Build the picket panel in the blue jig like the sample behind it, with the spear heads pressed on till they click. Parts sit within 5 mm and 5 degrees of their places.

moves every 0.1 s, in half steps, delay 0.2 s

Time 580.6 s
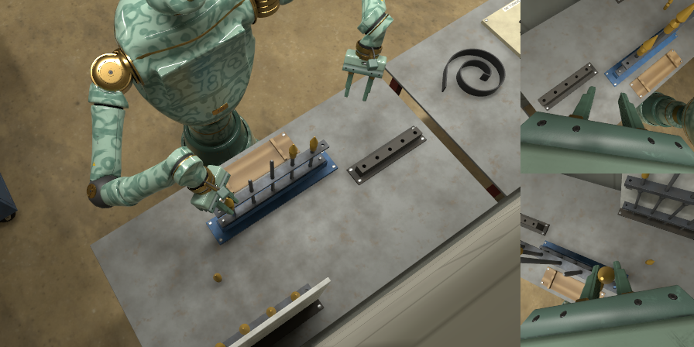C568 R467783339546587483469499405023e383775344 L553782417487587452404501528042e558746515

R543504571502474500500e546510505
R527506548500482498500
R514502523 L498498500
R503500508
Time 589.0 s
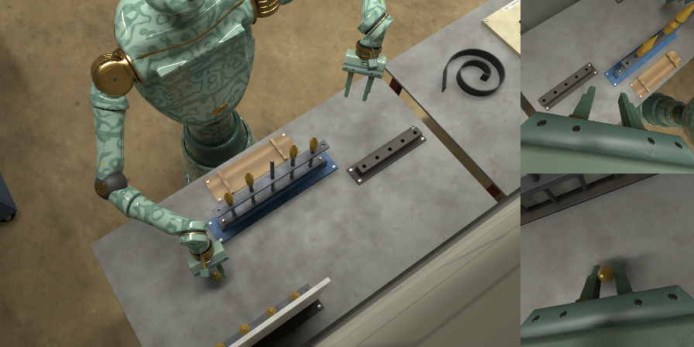C568 R449840296523587456412499452023e374796356 L553782417487587452404501528042e558746515

R533402548500480500500
R536406554500478500500
R538406556500478500500
R542408559502476500500
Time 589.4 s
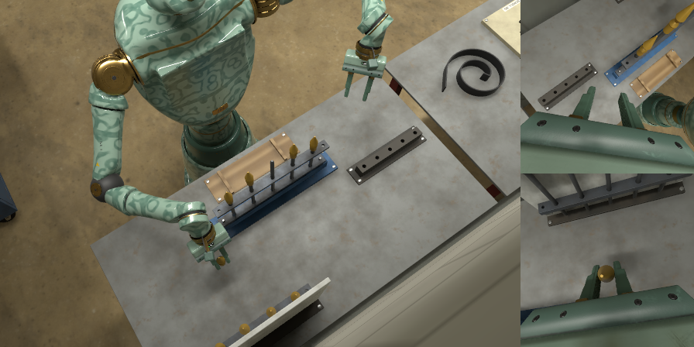C568 R456817308530587460421499438023e374791353 L553782417487587452404501528042e558746515

R542414563502474500500
R544418565500474500500
R547420569500472500500
R549420573500470500500
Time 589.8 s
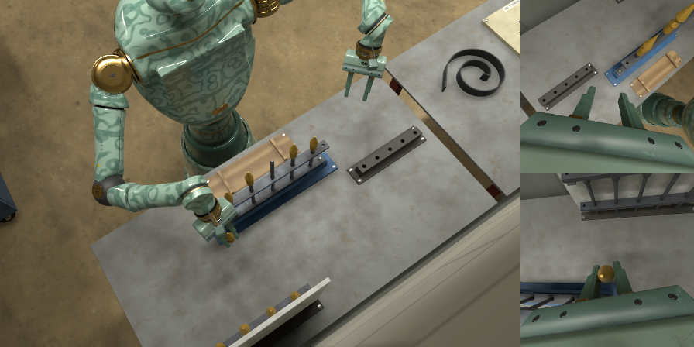C568 R465799321537587466434499425023e380784348 L553782417487587452404501528042e558746515

R549424577500470500500
R551428579502470500500
R551434583502468500500
R554440587500466500500e564462494
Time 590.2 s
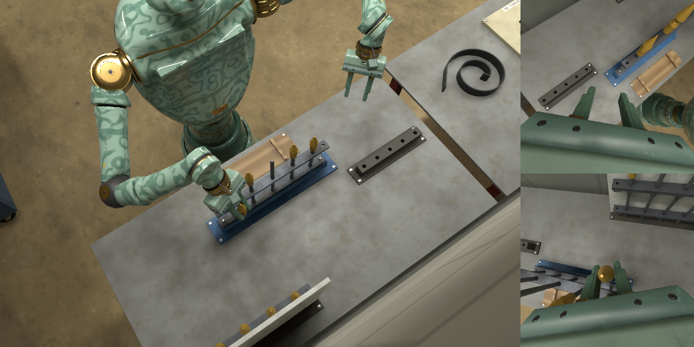C568 R474785335542587474450499414023e390775344 L553782417487587452404501528042e558746515

R556450589500466500500e566470502
R556462591500464500500e567476508
R554474589500464500500e565484512
R543490573500472500500e553498515
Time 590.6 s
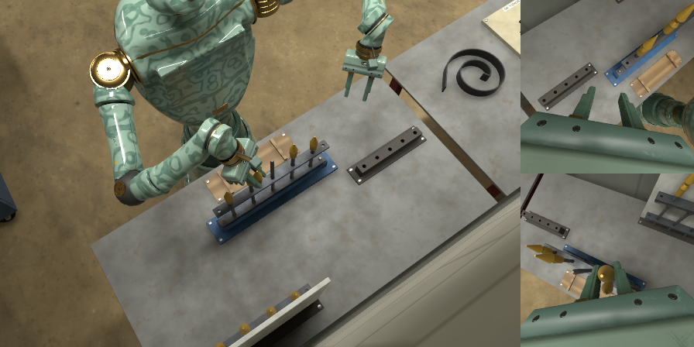C568 R486775354547587486473498404023e404767344 L553782417487587452404501528042e558746515

R529500548500482500500
R514502525502490498500
hold
R498498500500500500500
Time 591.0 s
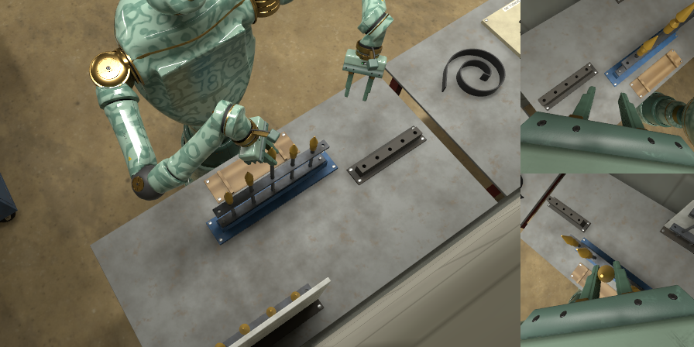C568 R493774366548587493489499401023e412767347 L553782417487587452404501528042e558746515

hold
hold
hold
hold
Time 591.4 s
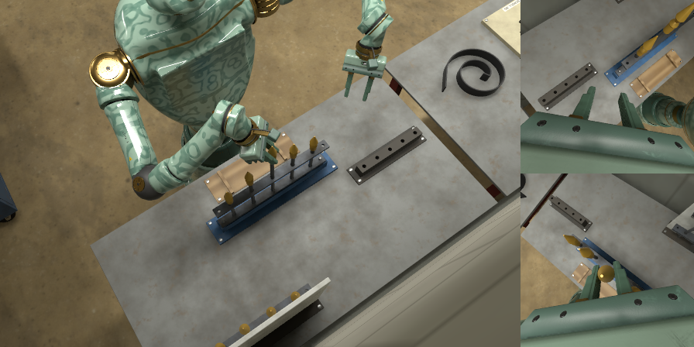C568 R493774366548587493489499401023e412767347 L553782417487587452404501528042e558746515

hold
R496498500
R494502500
R496516500
R498532500
R498536500
R498530500
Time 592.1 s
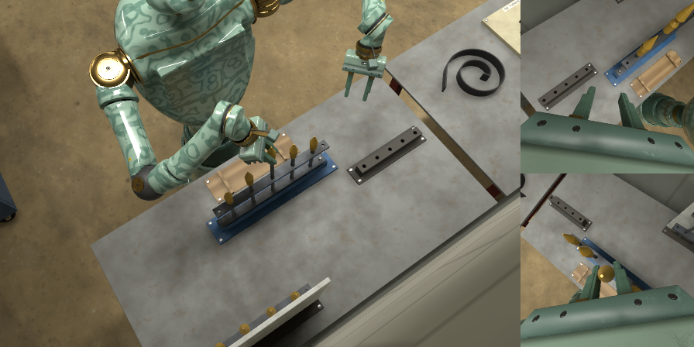C568 R492777366548587493489499401023e411770347 L553782417487587452404501528042e558746515

R498528500
R500528500502500500500e497532510
R500528500
hold
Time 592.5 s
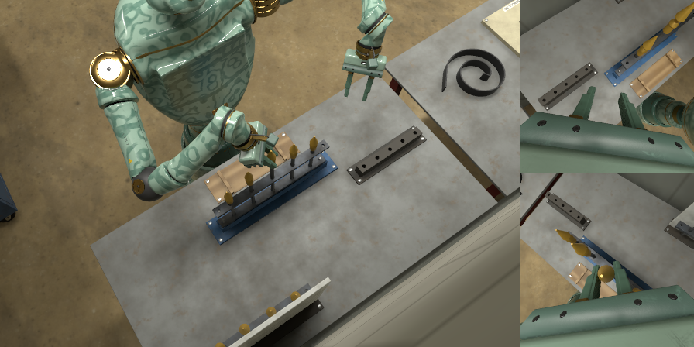C568 R492781366550586493489498401023e410775348 L553782418487587452404501528042e558746515

hold
hold
hold
R502508498
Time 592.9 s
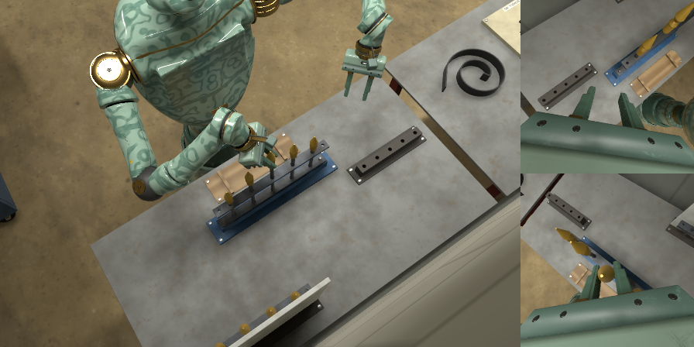C568 R492782366550586494489499401023e410776349 L553782418487587452404501528042e558746515

R502500498500500504519
R502498498
hold
hold
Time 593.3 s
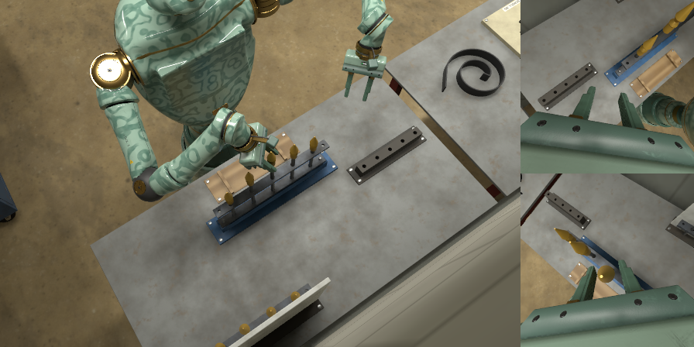C568 R493782365549587494489499401042e410775348 L553782417487587452404501528042e558746515

R494496502
R480486503
R464472506
R451450515
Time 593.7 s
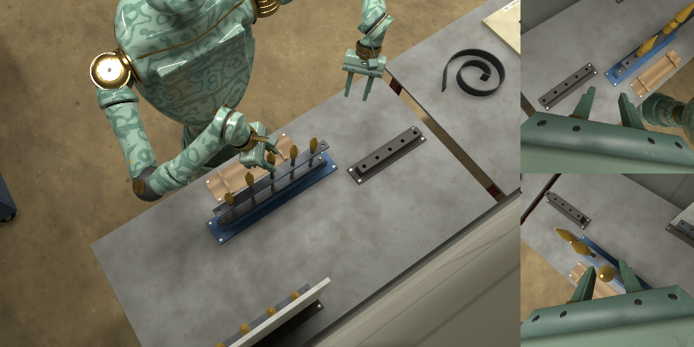C568 R490780366549587493489499401042e409773347 L553782417487587452404501528042e558746515

R443432524
R450422531e479422479
R458416535e487416485
R462420536e489412491
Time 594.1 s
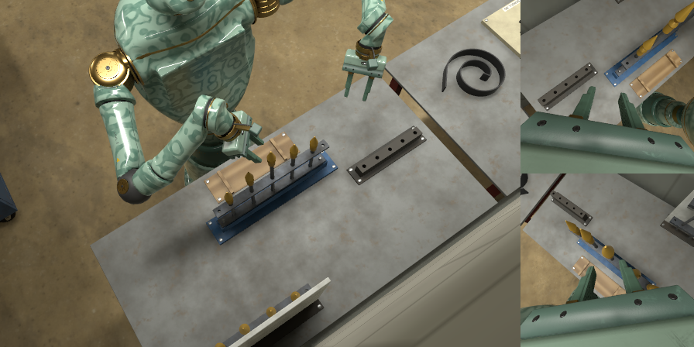C568 R479765371549587493488499401042e403760342 L553782417487587452404501528042e558746515

R464424536e492416497
R472438530e494434500
R483460519e492456501
R493480508e496474502
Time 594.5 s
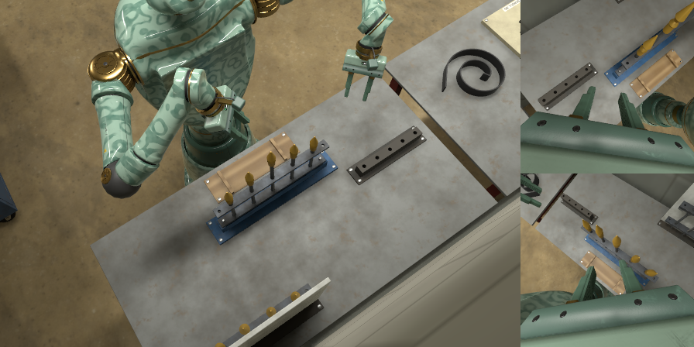C568 R473752378549587493488499401042e401743341 L553782417487587452404501528042e558746515

R496492502e498494500
hold
hold
hold
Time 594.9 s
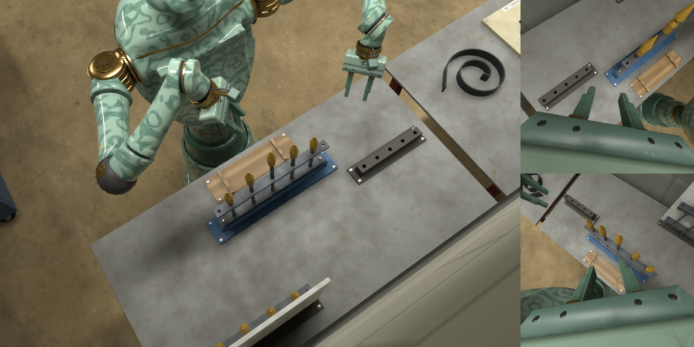C568 R471749379549587494488499401042e400740341 L553782417487587452404501528042e558746515

hold
R500500500
R500502500
hold
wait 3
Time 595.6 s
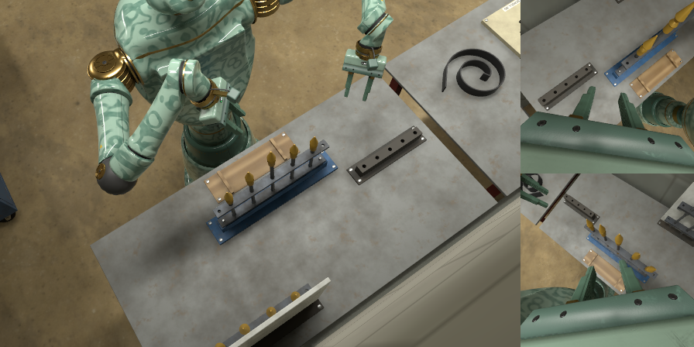C568 R472750379549587494488499401042e400740341 L553782417487587452404501528042e558746515

hold
hold
hold
hold
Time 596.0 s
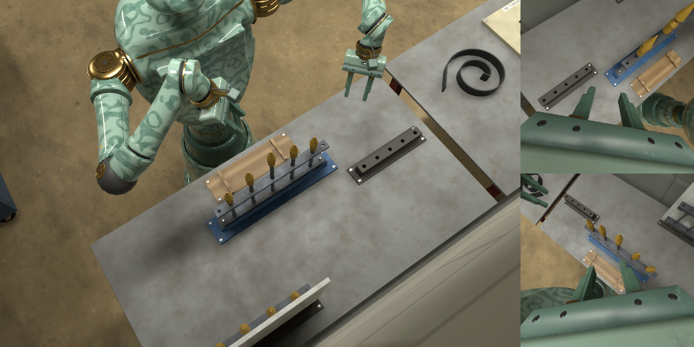C568 R472750379549587494488499401042e400740341 L553782417487587452404501528042e558746515

hold
hold
hold
hold
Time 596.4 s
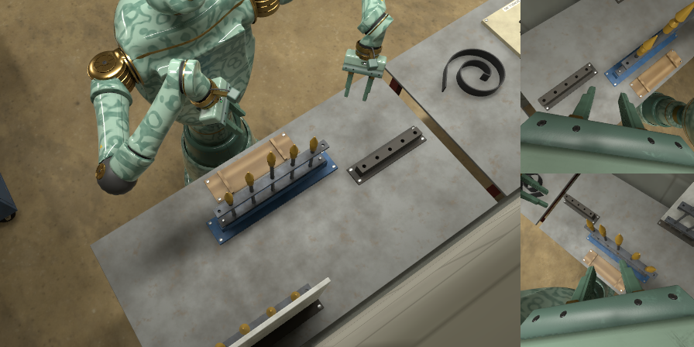C568 R472750379549587494488499401042e400740341 L553782417487587452404501528042e558746515

done
